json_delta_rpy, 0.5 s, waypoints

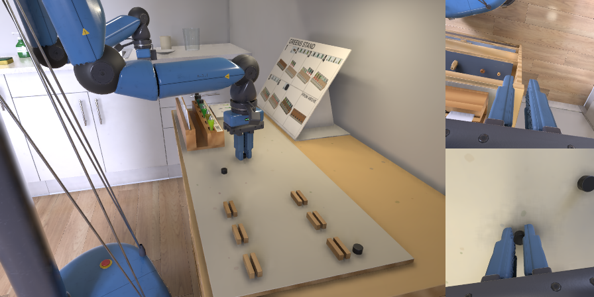R 446 -285 22, 0 0 -100, -98 18 0, 15. L 404 265 134, 0 -1 -100, 37 93 -1, 19. Base. Camera -3 -861 387, 50 75 -43, 83 -56 -3

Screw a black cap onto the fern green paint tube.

{"right": {"position": {"x": 5.3, "y": 52.2, "z": 64.4}, "rotation": {"roll": -0.2, "pitch": -0.2, "yaw": 29.9}, "grip": 0.00}, "base": {"forward": -0.1, "left": 0.0, "turn_left": 0.0}}
